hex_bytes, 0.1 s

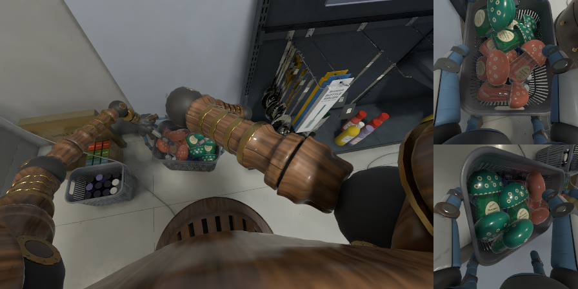R -35 911 527, -58 81 2, -55 -42 72, 195, tips 0 -114 177, 109 0 179, 0 109 179, -114 -2 177. L -304 910 540, 59 81 -3, 54 -42 -73, 195, tips 0 110 179, 110 0 179, -1 -114 177, -114 -6 177. Camera 1237, 0 89 46, 100 0 0

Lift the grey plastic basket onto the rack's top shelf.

8658467B48008008000AE80080080080080080080080080081380E803806823773800800800091800800800800800800800800800813813802
